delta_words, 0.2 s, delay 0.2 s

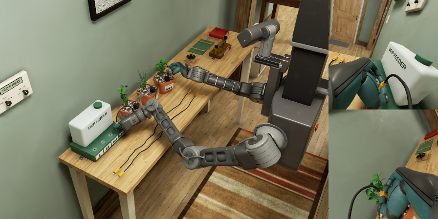R -5 1092 1727, -94 31 12, 13 -1 99, 2, tips 18 34 107, 18 57 108, 7 45 62, -11 43 56. L -264 1151 1318, -73 56 39, 48 1 88, 3, tips 17 -34 106, 18 -58 108, 7 -45 62, -10 -43 55. Base. Camera 1239, -1 63 78, 100 2 0

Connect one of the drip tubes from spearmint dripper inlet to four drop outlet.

R left 5 down 12 near 7 tipaway 1 tipleft 3 close 2t502513494i503487491m500500499r500500499 L right 1 down 9 away 13 cw 1 tipleft 1 close 2t501487493i503513492m500500499r500501500 B500500500
